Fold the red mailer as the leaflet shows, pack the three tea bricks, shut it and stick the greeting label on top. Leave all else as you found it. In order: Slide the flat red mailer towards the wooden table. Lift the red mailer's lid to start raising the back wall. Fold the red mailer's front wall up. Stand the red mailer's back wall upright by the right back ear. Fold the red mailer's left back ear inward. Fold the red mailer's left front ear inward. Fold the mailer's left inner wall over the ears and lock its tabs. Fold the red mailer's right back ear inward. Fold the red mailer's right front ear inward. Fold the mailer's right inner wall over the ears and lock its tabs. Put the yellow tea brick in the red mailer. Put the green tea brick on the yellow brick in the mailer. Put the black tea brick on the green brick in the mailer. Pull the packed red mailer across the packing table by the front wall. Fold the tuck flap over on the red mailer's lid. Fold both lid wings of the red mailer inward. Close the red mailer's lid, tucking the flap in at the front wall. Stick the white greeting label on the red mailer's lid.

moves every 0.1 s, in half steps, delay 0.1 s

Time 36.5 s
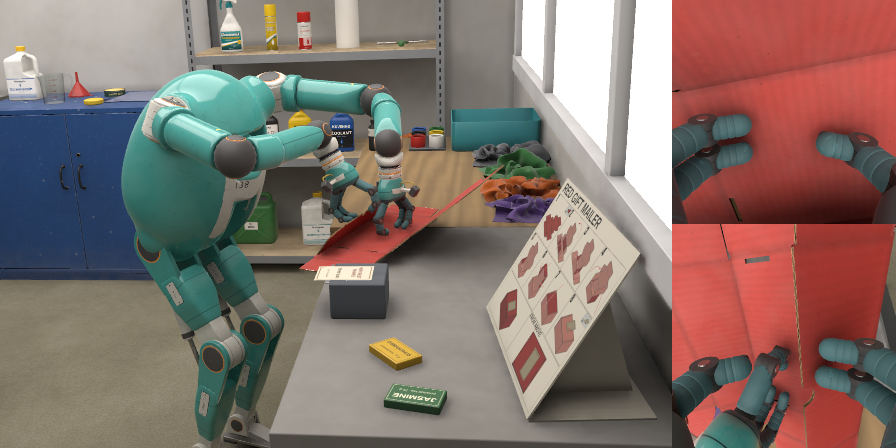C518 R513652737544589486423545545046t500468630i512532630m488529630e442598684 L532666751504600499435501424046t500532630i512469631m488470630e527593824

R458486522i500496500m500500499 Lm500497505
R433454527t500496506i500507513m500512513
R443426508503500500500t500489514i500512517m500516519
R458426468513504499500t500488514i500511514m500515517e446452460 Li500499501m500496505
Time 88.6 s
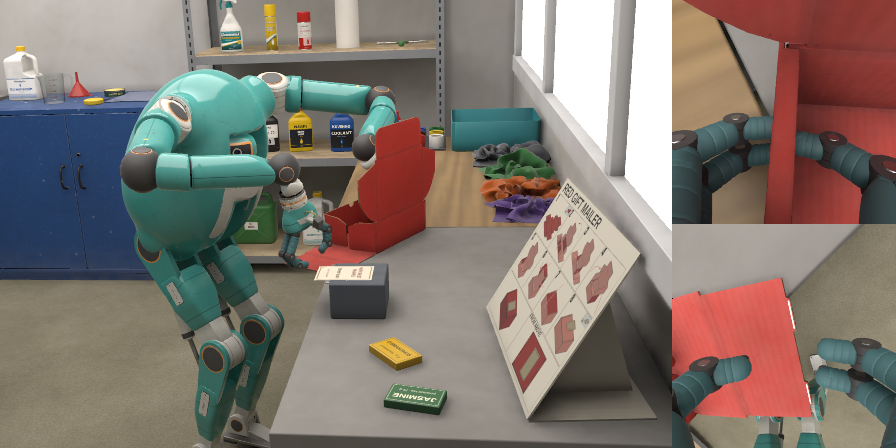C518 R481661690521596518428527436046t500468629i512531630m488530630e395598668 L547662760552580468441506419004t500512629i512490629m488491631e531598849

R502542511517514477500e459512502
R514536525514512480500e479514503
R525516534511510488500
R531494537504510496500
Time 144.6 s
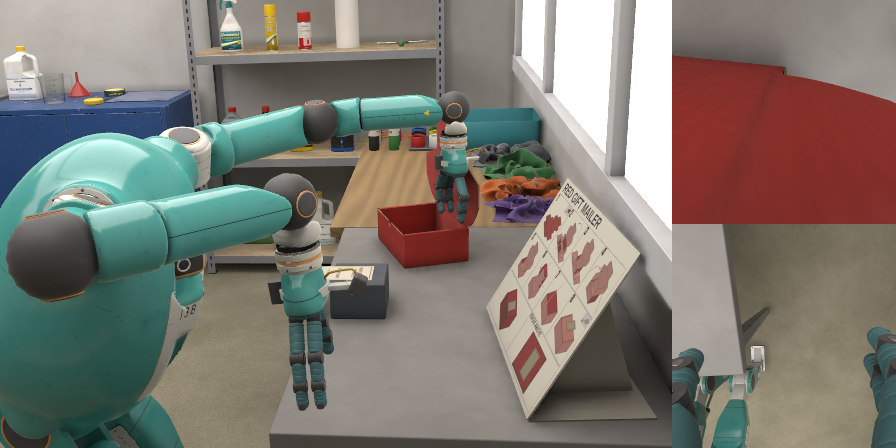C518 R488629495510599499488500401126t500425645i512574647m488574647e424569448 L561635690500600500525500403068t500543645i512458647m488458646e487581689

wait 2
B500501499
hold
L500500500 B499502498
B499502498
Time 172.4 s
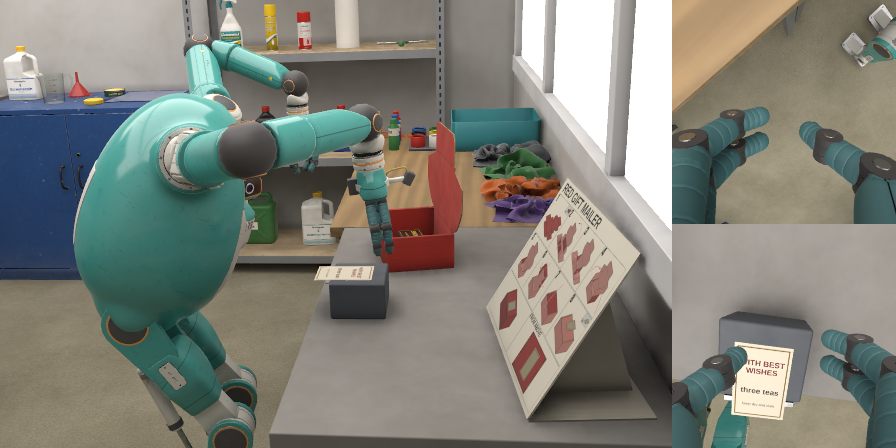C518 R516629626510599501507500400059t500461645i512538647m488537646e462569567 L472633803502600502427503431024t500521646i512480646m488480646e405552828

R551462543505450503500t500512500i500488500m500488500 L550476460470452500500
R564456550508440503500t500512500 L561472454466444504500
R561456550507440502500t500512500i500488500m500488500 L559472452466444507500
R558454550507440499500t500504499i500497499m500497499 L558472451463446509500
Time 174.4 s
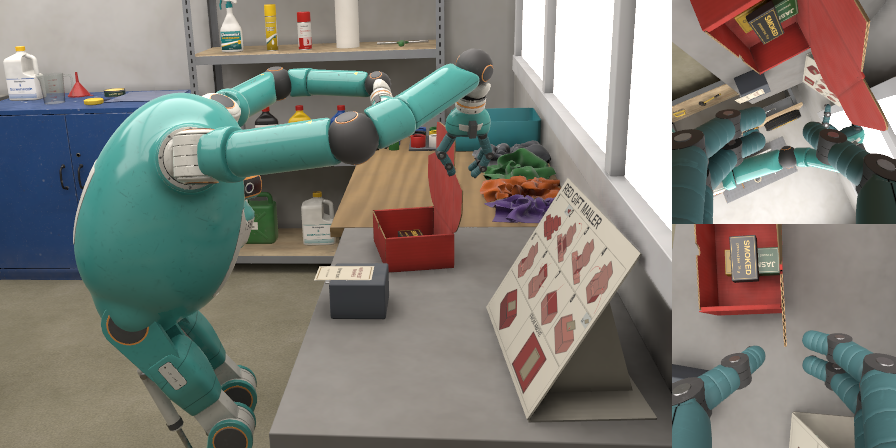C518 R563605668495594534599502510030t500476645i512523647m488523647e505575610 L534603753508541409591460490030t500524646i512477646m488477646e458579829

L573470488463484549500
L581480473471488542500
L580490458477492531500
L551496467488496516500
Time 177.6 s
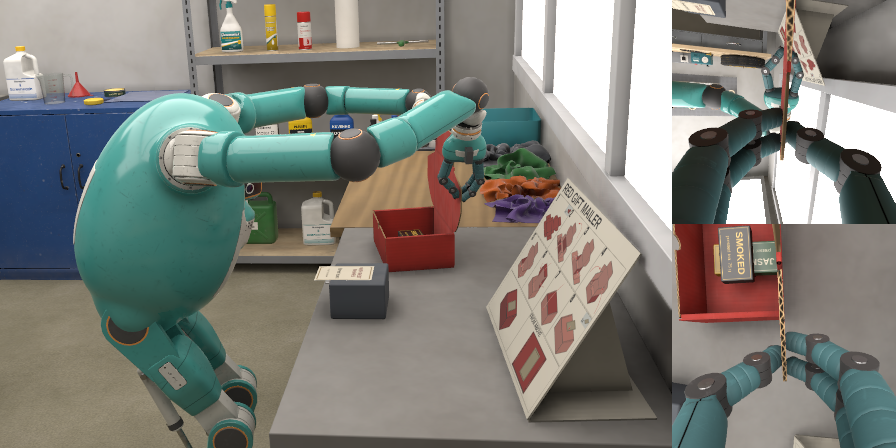C518 R562620672495594534599502510000t500493645i512507646m488506646e505582609 L558597733508514401600503509000t500506645i512493647m488493646e482588812

L493502501501504477500
L486502499504506453500
L483504499504508445500
L483504499503508444500
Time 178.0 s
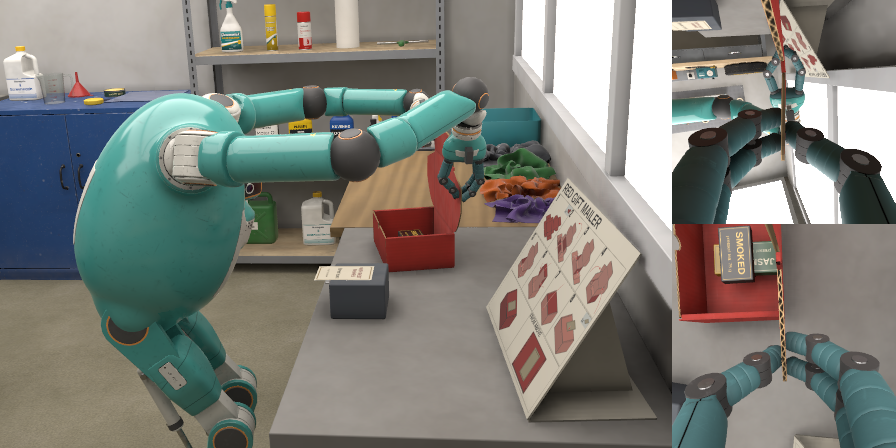C518 R562620672495594534599502510000t500493645i512507646m488506646e505582609 L556597733508514401598481505000t500506645i512492647m488493646e481590814

L483506499505508442500i500527485m500520489
L483508499506508444500
L483512499504508445500
L484514501503508444500t500471481i500529484m500518490
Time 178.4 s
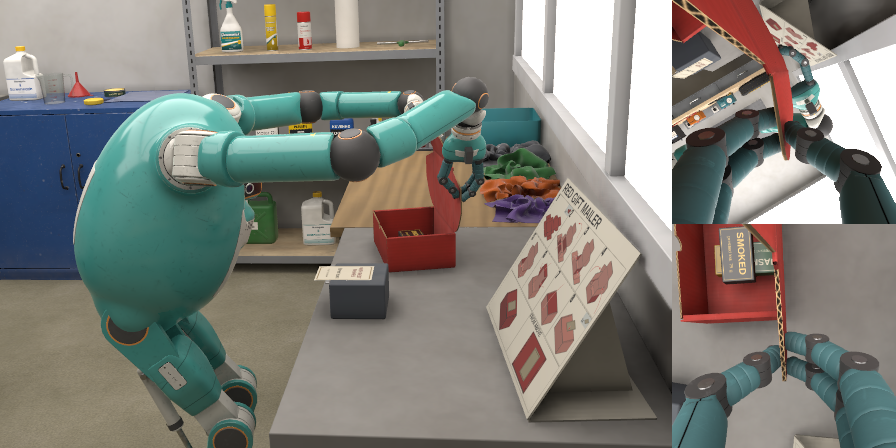C518 R561620672495594534599502510000t500493645i512507646m488507646e505582609 L552598732508515401582442498000t500507645i512491647m488495645e478593816

L484516501505508442500e487518509
R500500500 L486518499505508442500e488516508
L486522499505508442500
L487524501505508442500
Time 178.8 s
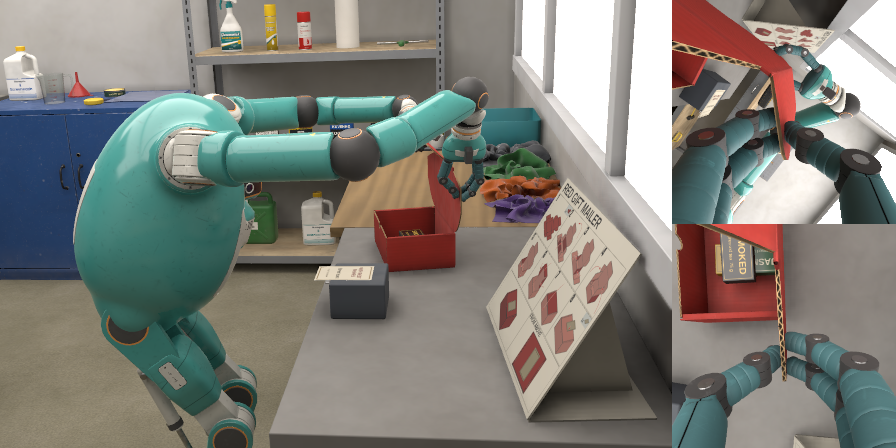C518 R561620672495594534599502510000t500493645i512507646m488507646e505582609 L549601732508514401551414492000t500507645i512491647m488495646e475597818

L490524501503508444500
L492526500504510445500
L494528500506510444500
L496528501506508444500
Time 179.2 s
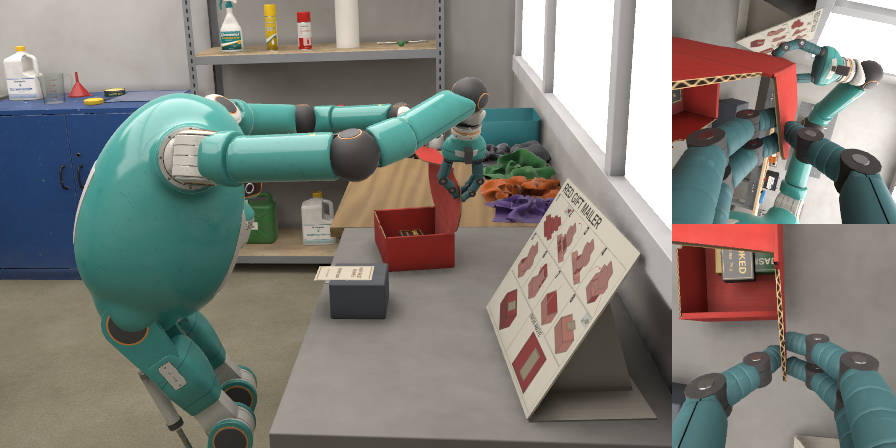C518 R561620672495594534599502510000t500493645i512507646m488507646e505582609 L547606732508514401511401487000t500506645i512492647m488494646e473603819

L499526501504508445500
L500522500503508452500t500477487i500522489m500515492
L500508500500504492500t500492496i500508497m500505497
L500492500498498534500t500501500i500499500m500499500e504478504
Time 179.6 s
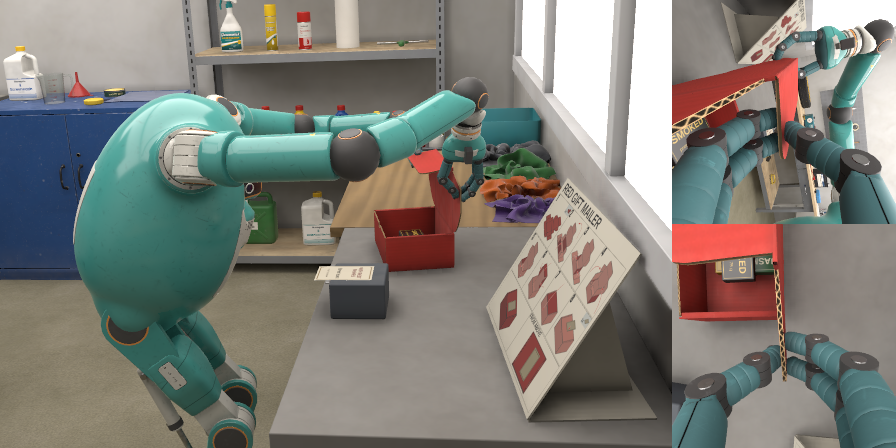C518 R561620672495594534599502510000t500493645i512506646m488507646e505582609 L546611732509513401475404485000t500507645i512492646m488493646e472610818

L500482500497494554500t500502500i500497500m500498500e504466507
L500480500495494558500t500502500i500496500m500497500e504470504
L503480500494494556500t500503499i500495500m500496499e503472503
L504482502496492555500t500512499i500488500m500488500
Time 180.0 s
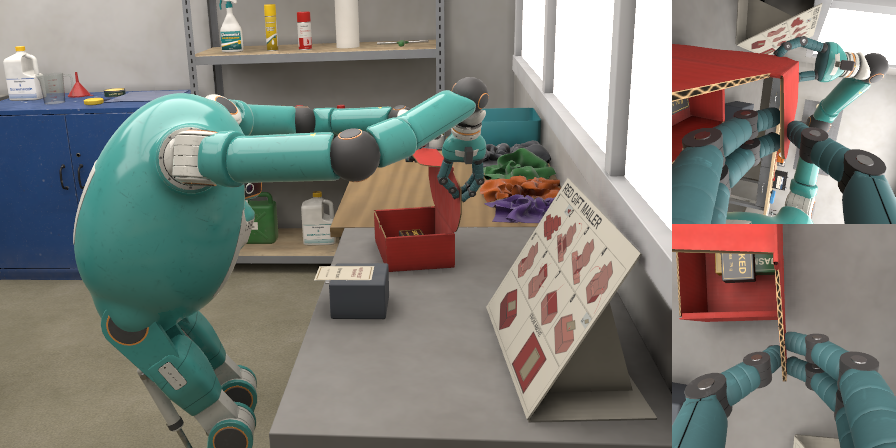C518 R561620672495594534599502510000t500493645i512506646m488507646e505582609 L546607732508514401515402487004t500511646i512489646m488491646e473604819

L505478509496492552500t500516499i500488500m500487500
L503478521496494547500t500516499i500491500
L499482552497496527500t500507500
L496486573501500504500t500500501
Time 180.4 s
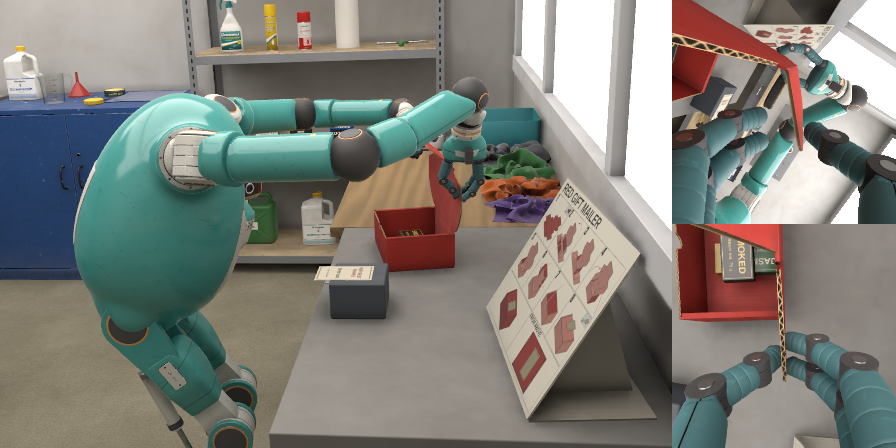C518 R562620672495594534599502510000t500493645i512507646m488506646e505582609 L547603736508514401549413492031t500527645i512478646m488479646e473599820

L497488562515506478500t500497501
L499490538529512455500
L501490526536516447500
L502490523536518447500t500499500
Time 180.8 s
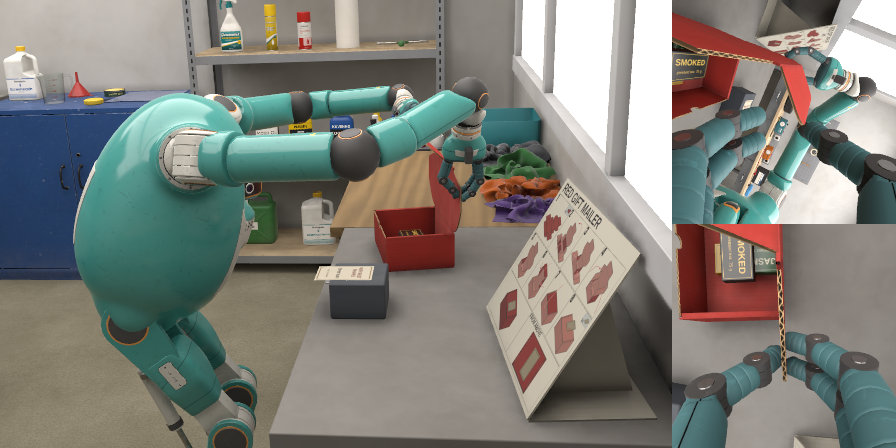C518 R562620672495594534599502510000t500493645i512507646m488506646e505582609 L547601748507526404529407477031t500525646i512477646m488478646e470594822

L503490524536522447500
L503490524537524448500
L502490523535528452500e510466491
L502490523534532454500
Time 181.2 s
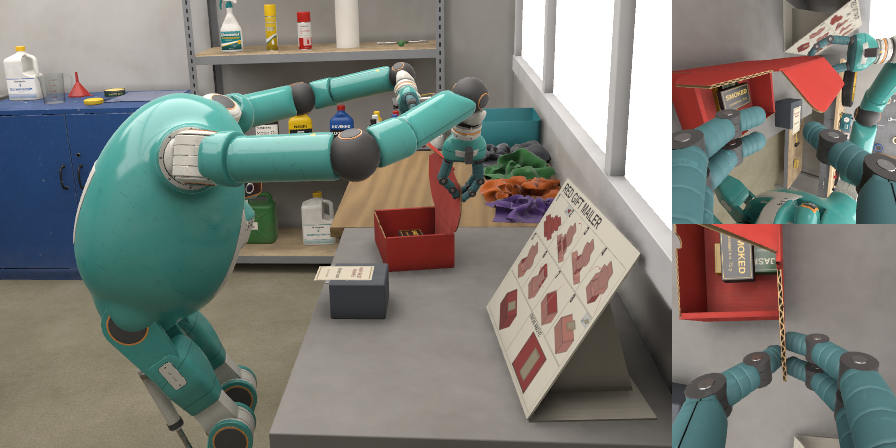C518 R562620672495594534599502510000t500493645i512507646m488506646e505582609 L547599753506549413486414451030t500524646i512477646m488478646e472588821

L503494521535534455500
L505498517534536457500
L509500510533540459500
L511504503535542461500
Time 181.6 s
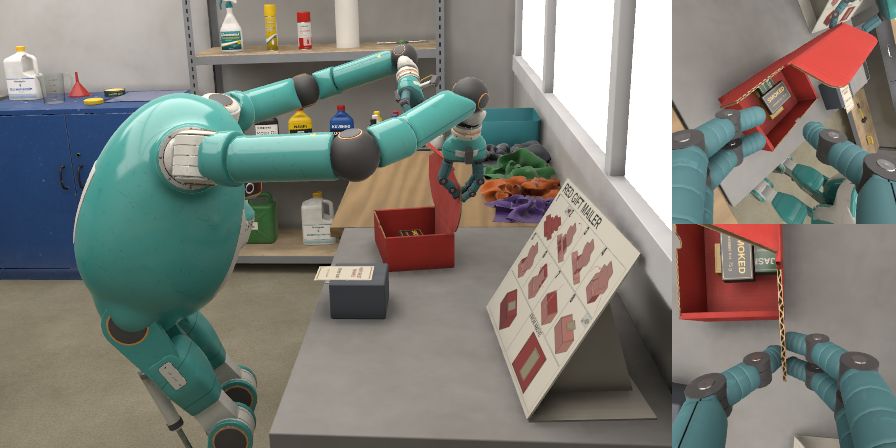C518 R562620672495594534599502510000t500493645i512507646m488506646e505582609 L548598758504568427446440441030t500524646i512477646m488478646e476582818

L514510498535544464500
L517514492534546467500
L519516488531550469500
L519516488531552472500
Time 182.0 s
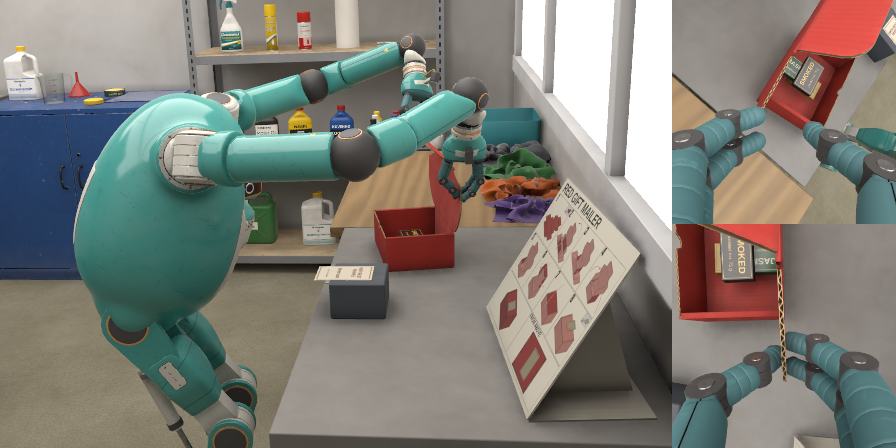C518 R562620672495594534599502510000t500493645i512507646m488506646e505582609 L551601758502584445415472454030t500524646i512477646m488478646e482578811

L519516488532552476500
L518516490529550479500
L510510493518532487500
L501504499507510496500
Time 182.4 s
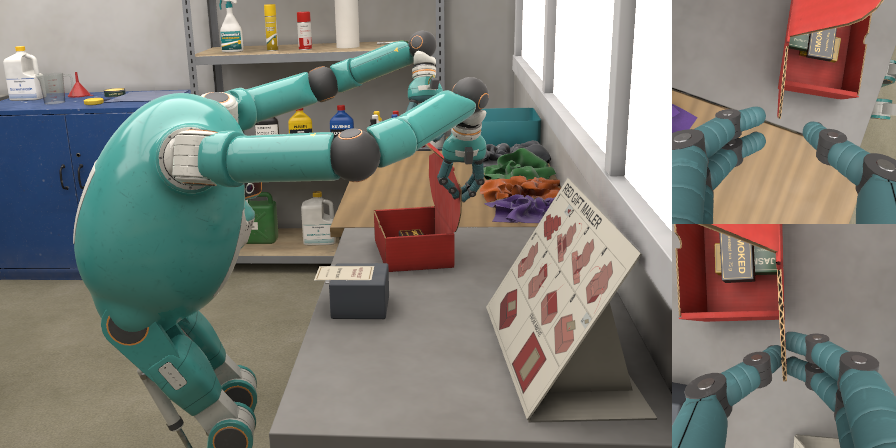C518 R562620672495594534599502510000t500493645i512507646m488506646e505582609 L555605756500593464401495486030t500524646i512477646m488478646e489576802

hold
L500500500
L501502499
L500520492499500499500
L498538486
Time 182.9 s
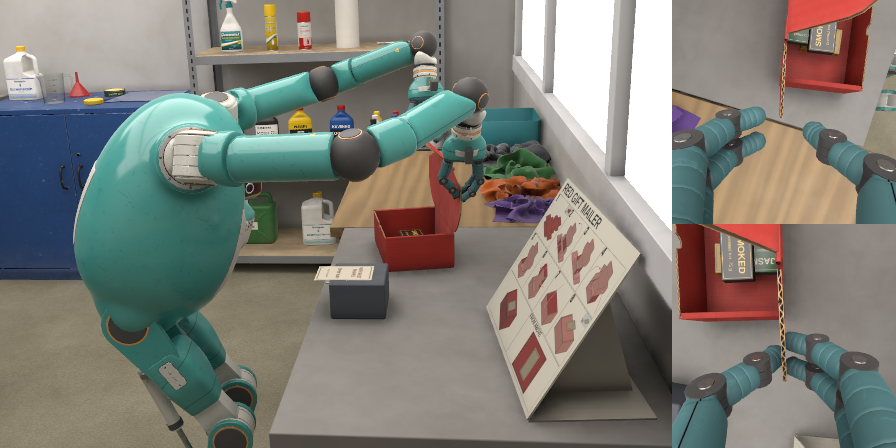C518 R562620672495594534599502510000t500493645i512507646m488506646e505582609 L555605756500594466401496487030t500524646i512477646m488478646e490576801

L498544486
L499542484t500496500i500504500m500504500
L499542484t500495500i500505500
Rt500528482m500476486 L501540486t500495500m500504500
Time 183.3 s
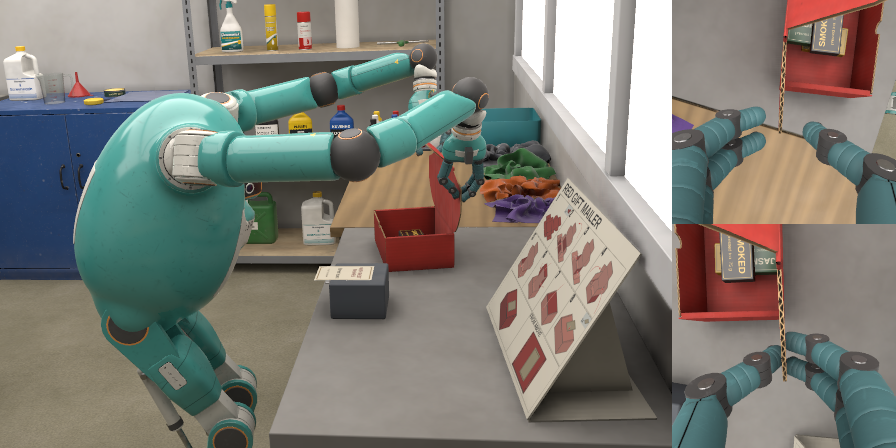C518 R562620672495594534599502510000t500493645i512507646m488506646e505582609 L555614753501594466401496487029t500523646i512478646m488478646e489580802

L500526492t500495500i500505500m500504500
Lt500495500i500505500m500504500
Lt500495500i500505500m500504500
Lt500495500i500505500m500504500
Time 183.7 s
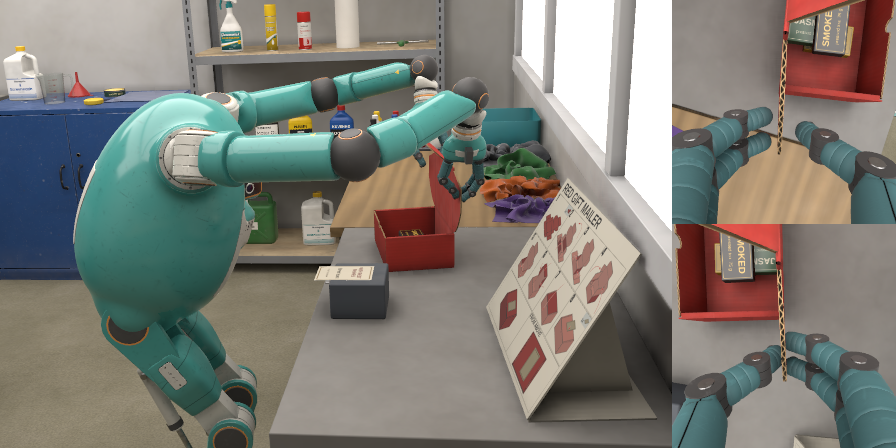C518 R562620672495594534599502510000t500493645i512507646m488506646e505582609 L555619751501594465401496487017t500517646i512484647m488483646e490583802

Lt500495500i500505500m500504500
Lt500495500i500505500m500504500
Lt500495500i500505500m500504500
R497498500500504500500 L497500500500498500500t500495500i500499500m500504500e500492503
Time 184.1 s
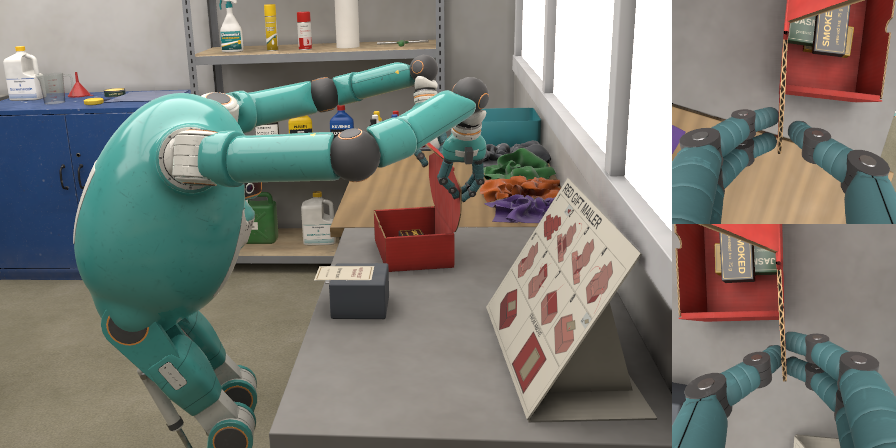C518 R562620672495594534599502510000t500493645i512507646m488506646e505582609 L555619751501594465401496487006t500511646i512489647m488487646e490583803

R487500501500522503500 L489500497501480501500t500495500m500505500
R476500500500540506500 L478500493500460503500t500499500i500498500m500505500
R472500501501550504500 L474502491497452503500t500494497i500507498m500505498
R470502503503552506500 L474504491494452505500t500483490i500517493m500514493
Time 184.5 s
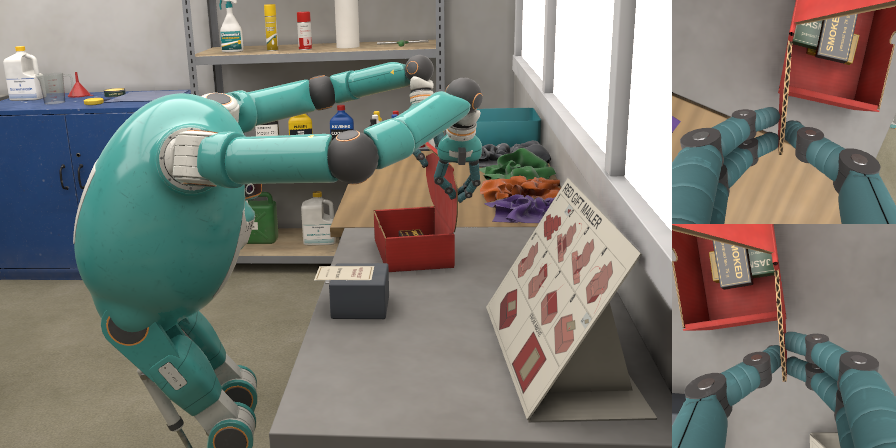C518 R559620672499594534600504494000t500493645i512506646m488507646e504582605 L553619750505594466404495472001t500507646i512488647m488490647e487582806

R473502506505550509500 L478504490494454511500t500473482i500524488m500522487
R477502507506550513500 L482502489491454516500t500472481i500523488m500525486
R481502509509548519500m500474485 L484502485488456519500t500472481
R481502512511546525500e495496491 L487502485486456523500i500521489
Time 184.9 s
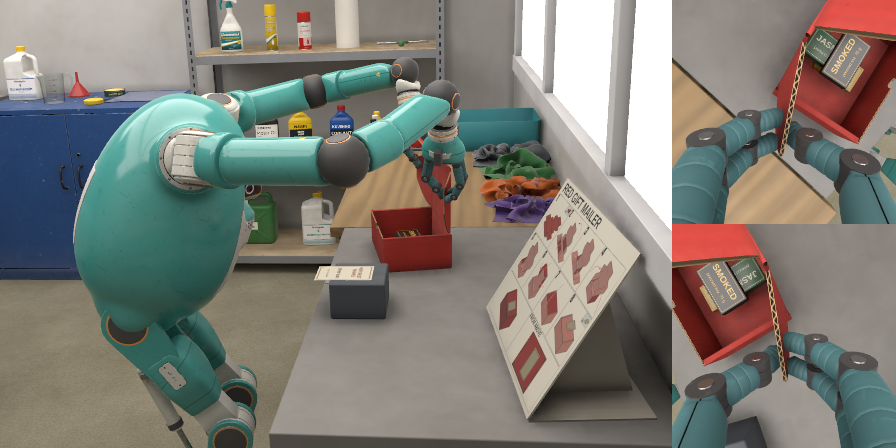C518 R553620673507593535590510457000t500493645i512506646m488507646e500582598 L548620748511593465420487441000t500506644i512493645m488490646e483582811

R484502512513544526500 L488502484484458525500
R485502513513544526500 L490502482484458525500
R486502515514542528500 L491502481483460526500
R491502516515542529500 L494500481481460527500
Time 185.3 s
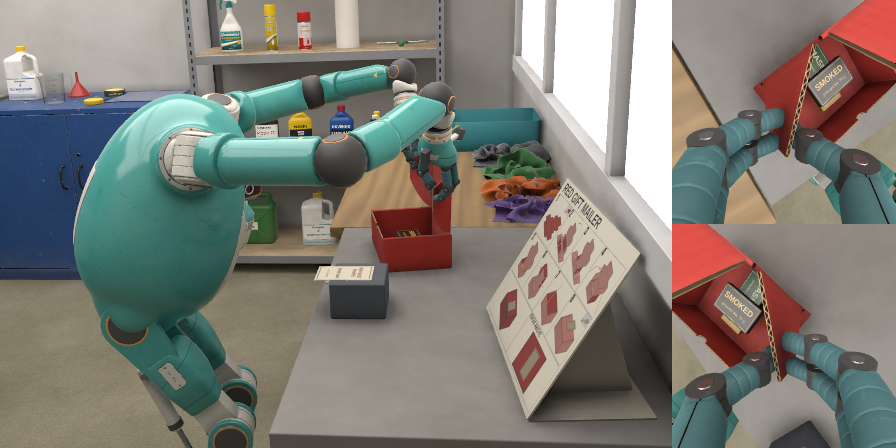C518 R550620676503591541567528432000t500492645i512505646m488507646e499582596 L545620745508591459446469421000t500506645i512494645m488490646e482583812

R492502518515540529500t500530480i500479488m500475486 L495500480481460527500e497502503
R492502518515540529500 L495502480481460527500e496502504
R490504519517540531500 L495504480481460527500i500519490e494506505
R492506521517542528500i500480489 L495508480480460526500
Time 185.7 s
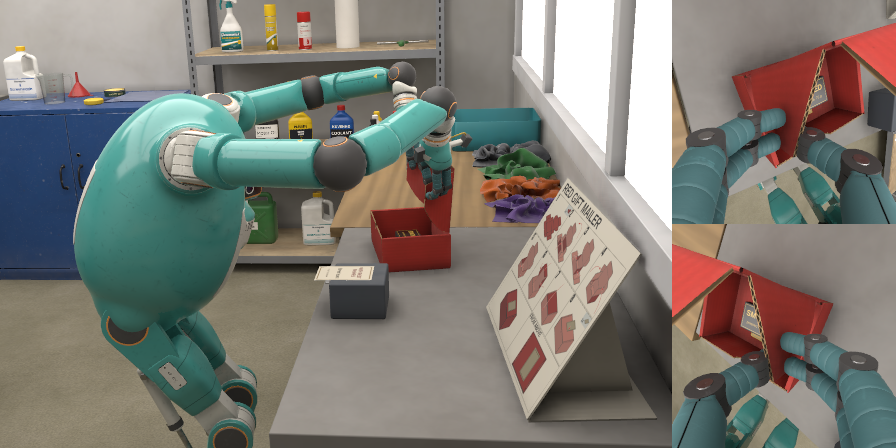C518 R548619679499587550536547419000t500490646i512505645m488507646e499583596 L544619741506586450479452415000t500508646i512493645m488491646e481583813

R492508521517542528500 L494510478479460527500
R492514521517540525500i500481491m500476487 L491518481479462521500t500467479i500519492
R488528513521528503500 L488532487479476497500
R483546508523514477500t500536478i500482492 L483550493483490472500
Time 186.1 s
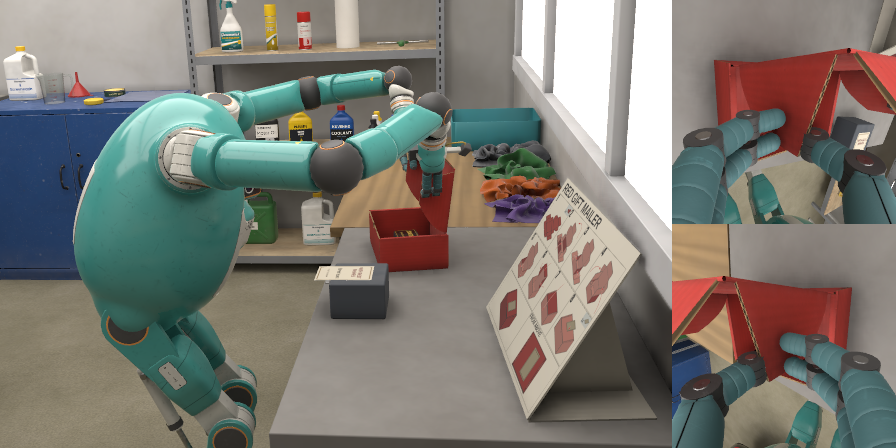C518 R546619683501582557502557418002t500487647i512505644m488507646e497584593 L543619736510581443511442419003t500511646i512493644m488490646e479583815

R486556502518504463500 L485560498488500460500t500464478i500522490m500524488
R492556500512498457500 L492558500493504456500
R497554500507494454500 L496554501498504456500i500524488
R499550499503492452500 L497550500503506455500
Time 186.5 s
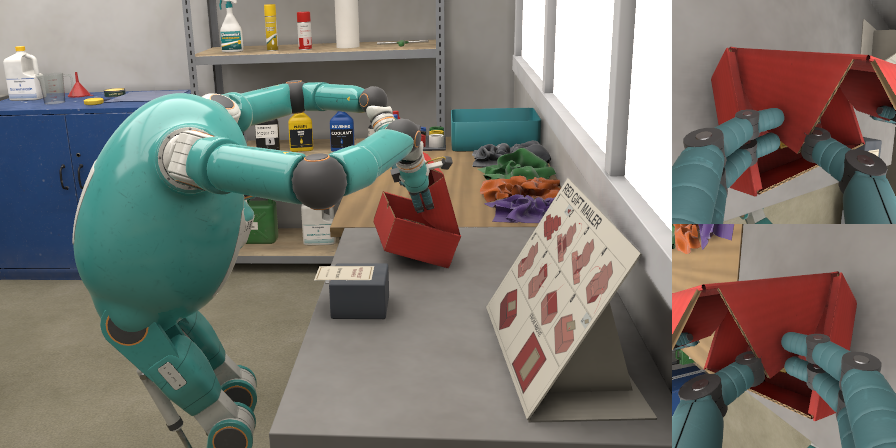C518 R543628684525574562514561422004t500486647i512507645m488508646e489588584 L541628736534574442495439421005t500512647i512492645m488490646e469587824

R500550500500490452500 L501550499505508455500
R504552502498490456500 L504550499507510459500
R505538503500492473500 L504536499501510475500
Rt500535477i500479491m500476487 Lt500467478i500525486e493506504
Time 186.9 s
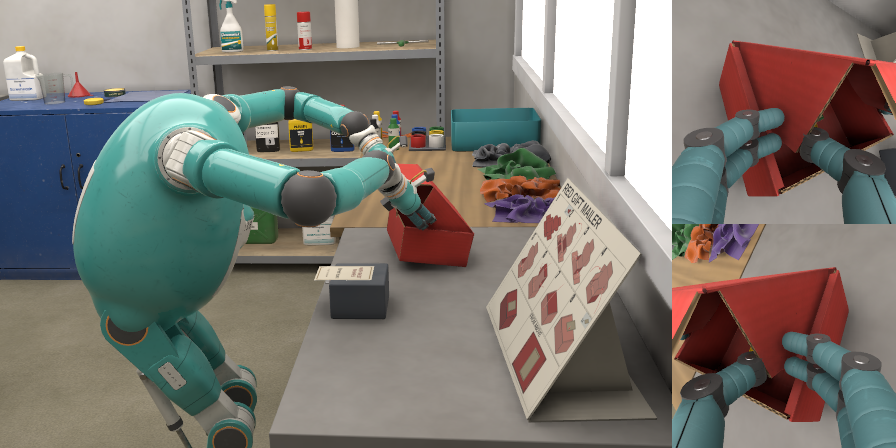C518 R544638684548563560537548420002t500488647i512507646m488507646e485595580 L541637737556564447474453416002t500511646i512492645m488491645e464593827

R500506503506494500500
Lm500521489
hold
hold
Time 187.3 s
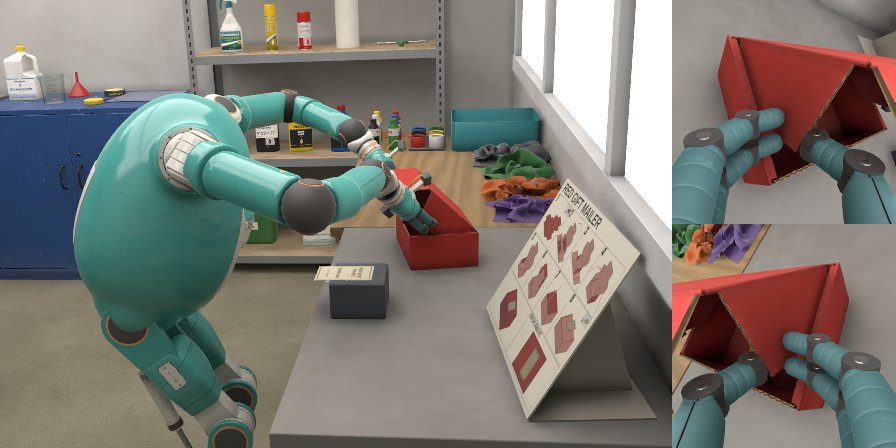C518 R544639684551562560539545420002t500488646i512507646m488508646e485597580 L542639737558562447471455416002t500511646i512492645m488492645e464594827

hold
L497504494m500520490
L498506491
hold
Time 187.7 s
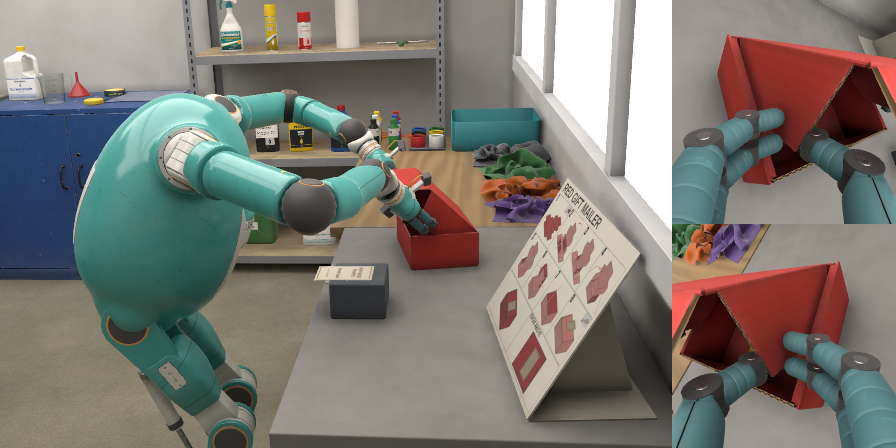C518 R544639684551562560539545420002t500488646i512507646m488508646e485597580 L542639737558562447471455416002t500511646i512492645m488492645e464594827

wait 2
Rt500531481i500483492m500480490 Lt500471484i500521490m500516494
R501502501t500526485i500487495m500485493 L497502494t500477488i500517493m500511497
R503496500506492497500t500520490i500492498m500489496 L499496496496508498500t500483492i500513495m500507499
R503488500503492495500t500517492i500495499m500492497e496486496 L500490497497508494500t500485494i500511496m500504500
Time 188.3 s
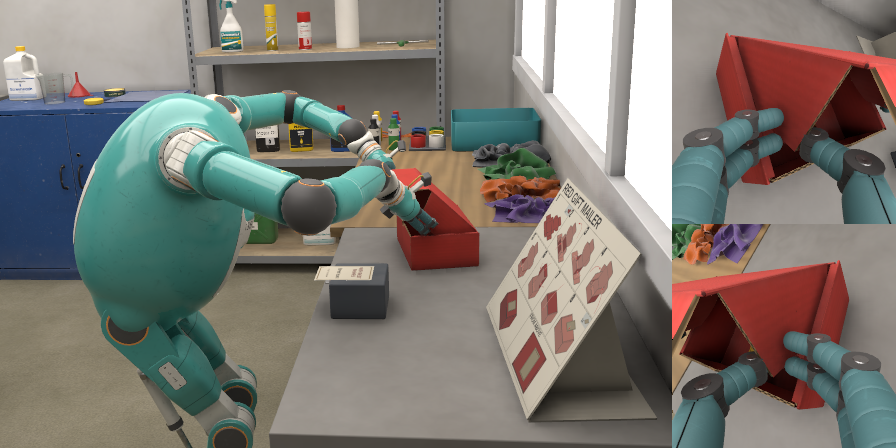C518 R545639684551562560540545420002t500488646i512508647m488508646e485597580 L542639736558562447471454416003t500511647i512491645m488492645e464594827

R503484500502492493500t500515493i500496499m500493498e496480493 L501484499500508492500t500487494i500509496m500502500
R504484502502492493500t500513494i500496499m500494498e497488497 L503484500500508492500t500491496i500507497
R501490501502494496500t500511495m500495498 L503490500t500497499i500503499m500502499
Rt500510496m500495499 Lt500501500i500501500m500501499
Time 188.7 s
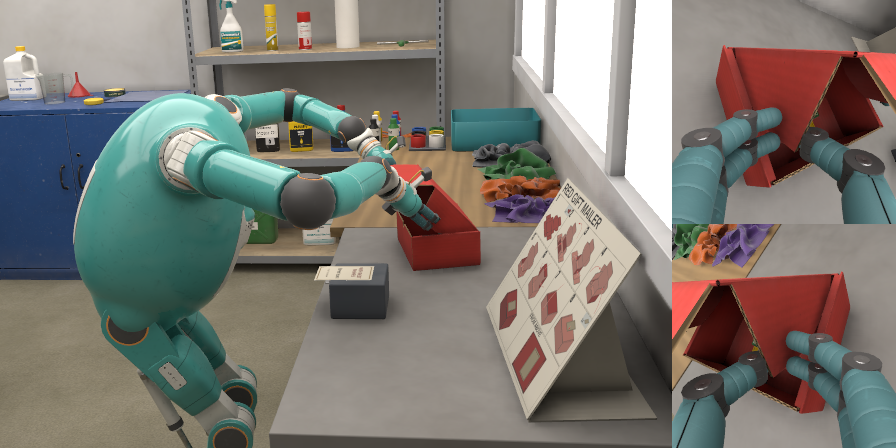C518 R546636684552560561544542421004t500489646i512510648m488509647e485594579 L542636736559560446466458416005t500511647i512490646m488490646e463593827

Rt500509496m500495499 Lt500502500i500499500m500499499
Lt500503499i500497500m500498499
Rt500508497m500496499 Lt500504500i500496500m500496500
L500500500500500500500t500513498i500486500m500486500
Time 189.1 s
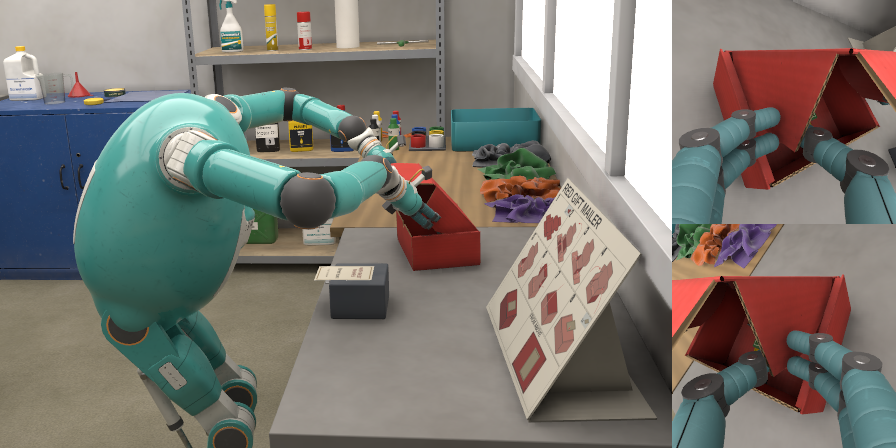C518 R546636684551560561544543421004t500489646i512510648m488510647e485594579 L542636736559559445465457417009t500514647i512488646m488488645e463592827

R500500500501498499500i500495498 Lt500512499i500482500m500481501
Li500484500m500482501
Rt500507497i500497499 L500502500t500503500i500495501m500495501
Li500502500m500502500
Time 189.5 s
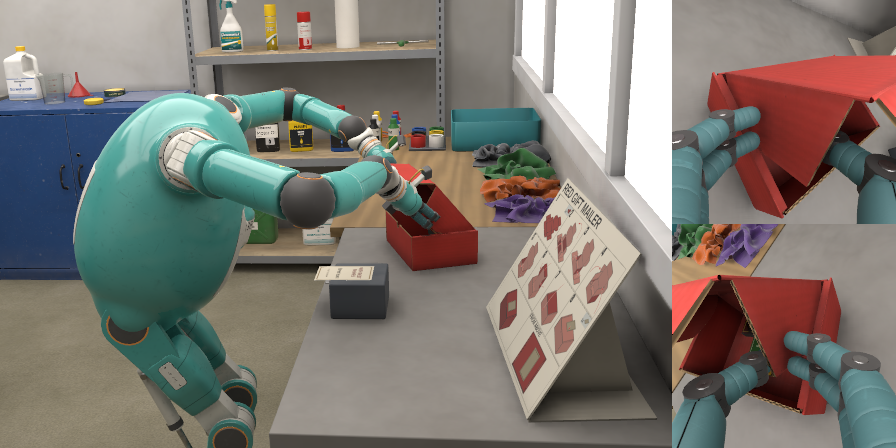C518 R546636684551560562545543422002t500489646i512508647m488510647e484594579 L542636736559559445465457417038t500526646i512472646m488471646e463592827

Lm500505500
hold
Li500501500
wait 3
R500502500 L501500501
L503498503
